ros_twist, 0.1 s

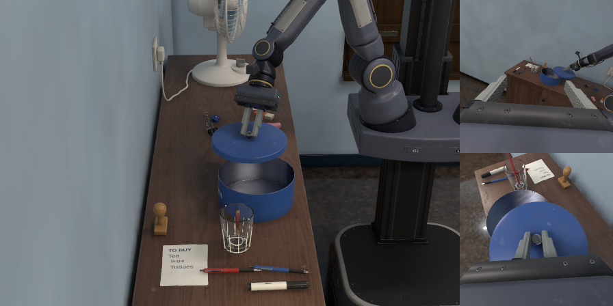R 319 -565 950, 66 -24 -71, -35 -94 0, 20. L 403 56 1147, 32 -94 -13, -94 -34 9, 110. Camera 2080 -631 1925, -86 1 -51, 1 100 -1

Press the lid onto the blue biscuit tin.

right_twist: {linear: {x: 0.204, y: 0.033, z: -0.022}, angular: {x: 0.04, y: 0.03, z: 0.33}}
right_gripper: {position: 0.000}
left_twist: {linear: {x: 0.000, y: 0.000, z: 0.000}, angular: {x: 0.00, y: 0.00, z: 0.00}}
left_gripper: {position: 0.110}
